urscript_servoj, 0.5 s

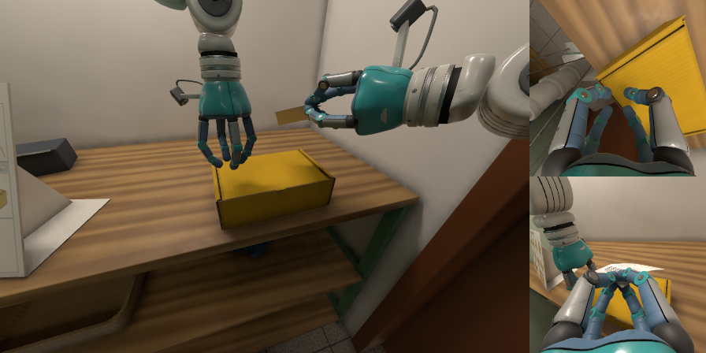R joints 104 38 -126 115 -47 -47 -58, 476 15 1081, 51 84 -19, 36 -41 -84, 0, tips 0 -6 121, 7 0 122, 0 6 121, -6 0 122. L joints 99 45 -106 99 110 -62 -76, 431 150 991, -12 -4 -99, 75 65 -12, 27, tips 0 21 123, 20 0 123, 0 -20 123, -20 0 123. Torso joints 527. Base. Head 13 33. Camera 163 21 1141, 82 19 -55, 23 -97 0
servoj([1.8137, 0.6688, -2.2078, 2.0031, -0.8230, -0.8285, -1.0155]) # right
rq_move(255) # right
set_thumb([0.000, -0.006, 0.121]) # right
set_index([0.007, 0.000, 0.122]) # right
set_middle([0.000, 0.006, 0.121]) # right
set_ring([-0.006, 0.000, 0.122]) # right
servoj([1.7222, 0.7897, -1.8429, 1.7249, 1.9282, -1.0882, -1.3348]) # left
rq_move(200) # left
set_thumb([0.000, 0.021, 0.123]) # left
set_index([0.020, 0.000, 0.123]) # left
set_middle([0.000, -0.020, 0.123]) # left
set_ring([-0.020, 0.000, 0.123]) # left
set_torso([0.527])
set_base([0.000, 0.000, 0.0000])
set_head([0.2319, 0.5754])

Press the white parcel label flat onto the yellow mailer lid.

servoj([1.5799, 0.5312, -2.2063, 1.4997, -1.6753, -0.8126, -0.2932]) # right
set_thumb([0.002, 0.010, 0.111]) # right
set_index([-0.009, 0.002, 0.112]) # right
set_middle([0.000, -0.016, 0.106]) # right
set_ring([0.022, 0.003, 0.100]) # right
servoj([1.6697, 0.8092, -1.8405, 1.4500, 2.0907, -1.0520, -1.1094]) # left
set_index([0.021, 0.000, 0.123]) # left
set_base([0.000, 0.000, -0.0003])
